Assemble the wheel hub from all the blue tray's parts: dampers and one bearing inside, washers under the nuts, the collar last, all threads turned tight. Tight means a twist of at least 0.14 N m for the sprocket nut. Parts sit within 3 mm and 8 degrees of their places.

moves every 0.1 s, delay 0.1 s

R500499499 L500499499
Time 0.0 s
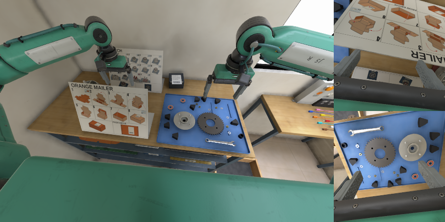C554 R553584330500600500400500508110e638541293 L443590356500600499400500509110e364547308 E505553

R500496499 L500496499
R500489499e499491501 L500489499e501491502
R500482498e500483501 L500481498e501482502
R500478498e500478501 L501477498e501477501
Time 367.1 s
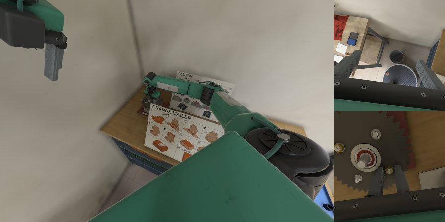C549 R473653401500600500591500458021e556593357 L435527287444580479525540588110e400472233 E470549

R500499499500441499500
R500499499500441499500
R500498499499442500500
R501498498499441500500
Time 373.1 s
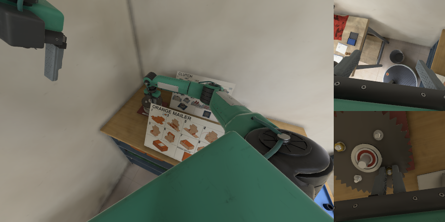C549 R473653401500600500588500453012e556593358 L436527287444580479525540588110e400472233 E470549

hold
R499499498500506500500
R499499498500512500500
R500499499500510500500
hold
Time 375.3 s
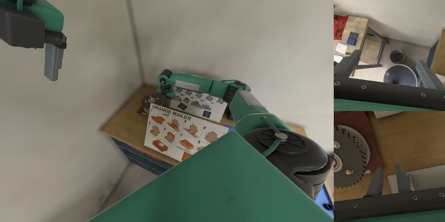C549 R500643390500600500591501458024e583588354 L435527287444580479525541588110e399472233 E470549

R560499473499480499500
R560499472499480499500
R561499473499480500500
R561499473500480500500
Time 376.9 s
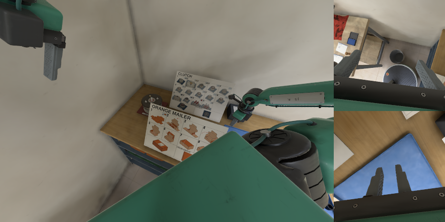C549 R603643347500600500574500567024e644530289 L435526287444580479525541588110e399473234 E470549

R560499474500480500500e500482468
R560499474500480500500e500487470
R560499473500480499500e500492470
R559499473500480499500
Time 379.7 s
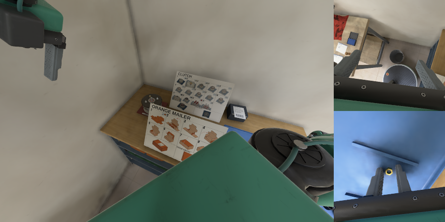C549 R684677312500600500490500600024e650552260 L435527288444580479525541588110e398473234 E470549

R500499498500500500484
hold
R499499499
hold
R500498499500500500495
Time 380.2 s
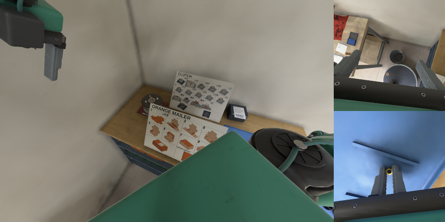C549 R684677312500600500490500600012e650552260 L435527288444580479525541588110e398473234 E470549

R500494499
R499486499
R498471499e498483489
R497456500500499500500
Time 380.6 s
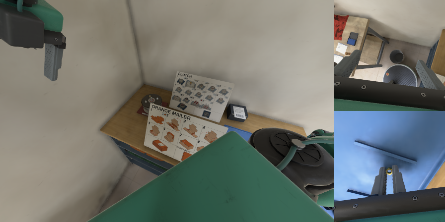C549 R684671312500600500490500600012e649548258 L435527288444580479525541588110e398473234 E470549

R489446504500497500500
R478443511500494501500
R464450519500490501500e492468492
R453463526501487500500e493475498
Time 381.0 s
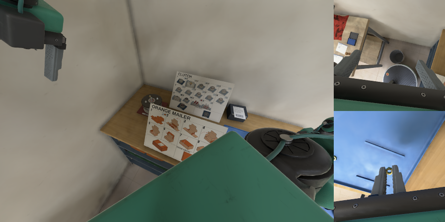C549 R676649317500600499481501598012e646532253 L435527288444580479525540588110e398473235 E470549

R446479530501485500500e496483511
R442490532500484501500e499491520
R440496532500484501500e501498525
R440499531500485501500e502502528
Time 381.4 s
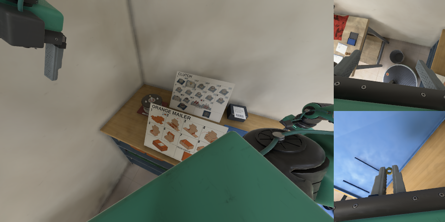C549 R651643330500600500459500591012e645526260 L435527288444580479525541588110e398473234 E470549

R441499531500485501500e502505530
R440499531500484500500e502509533
R440499531500484500500e502513535
R440499530501484501500e501517536
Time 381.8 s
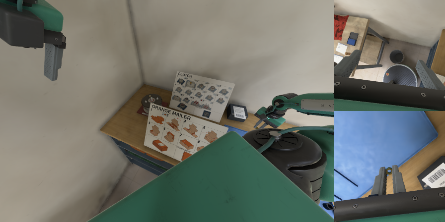C549 R629643342500600499442501581012e646528270 L435527288444580479525541588110e398473234 E470549

R440500529501485501500e500519537
R439500529500485500500e498524542
R438499528500484500500e495528545
R438499527500484500500e493530545
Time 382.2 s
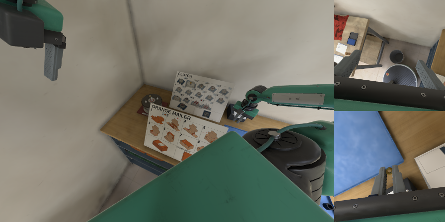C549 R600643356500600499423501564012e645539291 L435527287444580479525540588110e398473234 E470549

R438499526500484500500
R438499525501484500500
R437500524501484501500
R437499523500485501500
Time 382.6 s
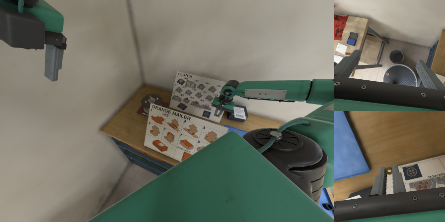C549 R577643366500600500411500546012e641550306 L435527287444580479525540588110e399473234 E470549

R437499522500485500500
R437499522500484500500
R436499522501484500500
R435499521501484500500
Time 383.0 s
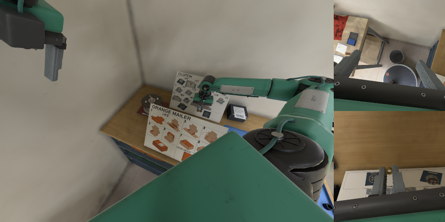C549 R550643376500600499403500524012e629565326 L435527287444580479525540588110e399473234 E470549

R436499520500485500500e452525541
R436499520500485500500e448519539
R436498520501484500500
R436499520501484500500
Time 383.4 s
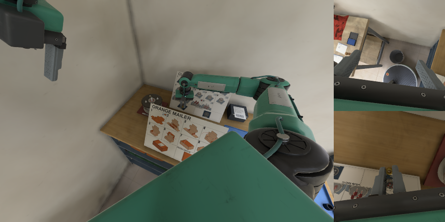C549 R519643387500600499400500498012e603577347 L435527287444580479525541588110e399473233 E470549

R436499520501484501500
R437499520501485501500
R437499520501485500500
R436498520501485500500
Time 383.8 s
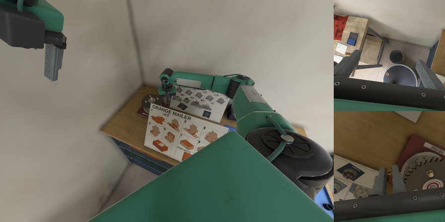C549 R492643396500600499403500475012e577582358 L435527287444580479525541588110e399472233 E470549

R436498520501487500500
R437499520501489500500
R443503518501493500500
R451508516501496501500
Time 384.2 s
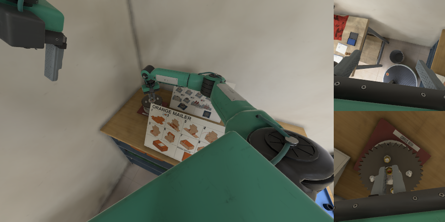C549 R468643403501600499408500460012e555582361 L435527287444580479525541588110e400472233 E470549

R470513510
R490515503
R501511500
hold
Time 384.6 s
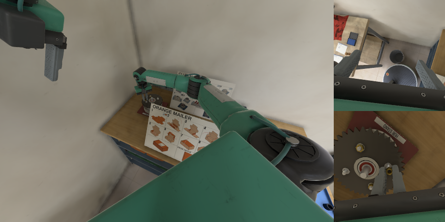C549 R457649407500600500409500458012e538584360 L436527287444580479525540588110e400472233 E470549

hold
hold
hold
Re495493502
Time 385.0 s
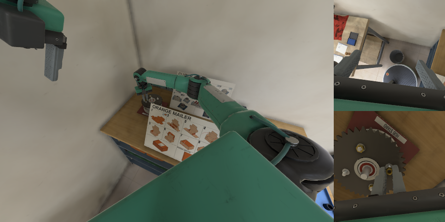C549 R457650407500600500409500458012e538584360 L436527287444580479525540588110e400472233 E470549

Re495485504
Re496481504
Re494480504
Re493482503
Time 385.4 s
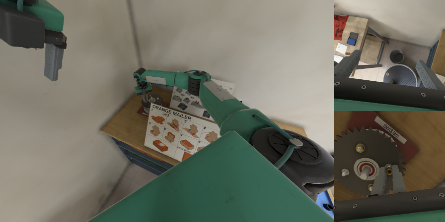C549 R457650407500600500409500458012e538579361 L436527287444580479525540588110e400472233 E470549

Re493485502
R500499499
hold
hold
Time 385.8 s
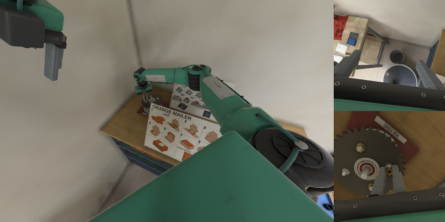C549 R457649407500600500409500458012e537572362 L436527287444580479525540588110e400472233 E470549

hold
R501500499
R501501500
hold
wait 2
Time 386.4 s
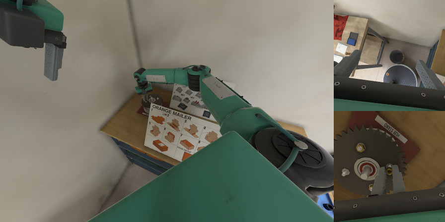C549 R457650408500600500409500458012e537572362 L436527287444580479525540588110e400472233 E470549

hold
R500499498500500499500
hold
hold
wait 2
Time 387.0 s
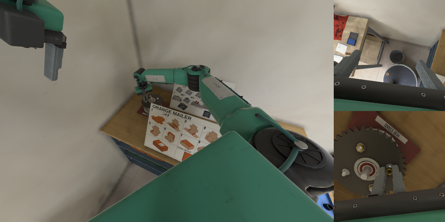C549 R457650407501600500409501458012e536572362 L436527287444580479525540588110e400472233 E470549

R500500499
R500501499
R500502498
R500502498
R500503498
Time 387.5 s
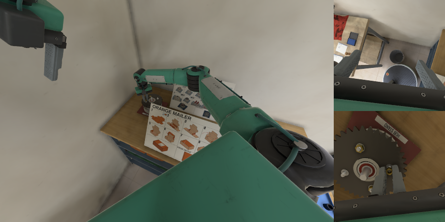C549 R457651407501600500409500458012e536573362 L436527287444580479525540588110e400472233 E470549

R500502499
R500501499
hold
hold
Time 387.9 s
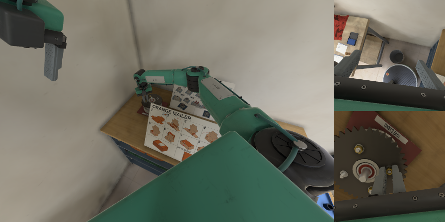C549 R457652408501600500409501458012e535573362 L436527287444580479525540588110e400472234 E470549

R500501499500524501504
R500501499500547501500
R500501499501557500500
R500501499501558500500
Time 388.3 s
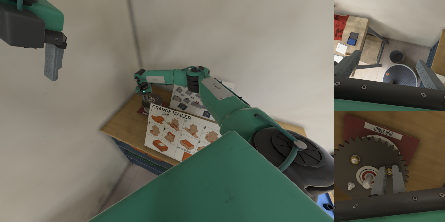C549 R457652408500600500400500501012e536574362 L435527287444580479525540588110e400472234 E470549

R500501499501558501500
R500501499501559501500
R500500499500559500500
R500500499500558500500
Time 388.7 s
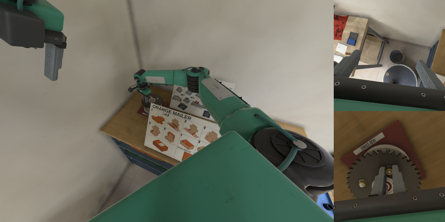C549 R457652408500600500435500576012e536574362 L435527287444580479525540588110e400472234 E470549

R500500498501559500500
R501500498501558501500
R501500498501558501500
R501500498501558500500
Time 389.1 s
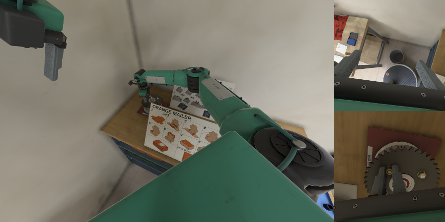C549 R457652407500600500525500597012e536575361 L436527287444580479525541588110e400472233 E470549

R500500498500558500500e494500499
R500500498500557500500
R500500498501558500500
R500500498500558500500
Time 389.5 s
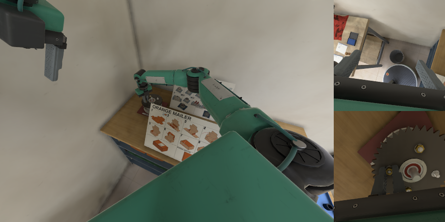C549 R457652408500600500590500544012e536574362 L436527287444580479525540588110e400472233 E470549

R500500498500557500500
R500500498500558500500
R500500498501558500500
R500500498501558500500
